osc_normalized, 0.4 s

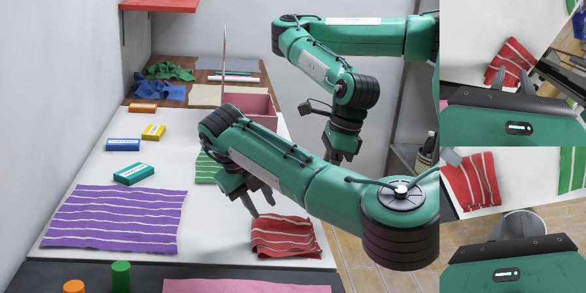R 408 -13 97, 19 0 -98, -4 -100 0, 32. L 554 75 76, -43 -22 -88, -79 -38 48, 32. Base. Camera 675 976 570, -3 -93 -38, -100 1 4

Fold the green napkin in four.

[0.016, -0.178, 0.000, -0.001, 0.061, 0.001, 0.42, 0.120, -0.106, 0.027, 0.168, -0.097, 0.373, 0.42, 0.000, 0.000, 0.000]
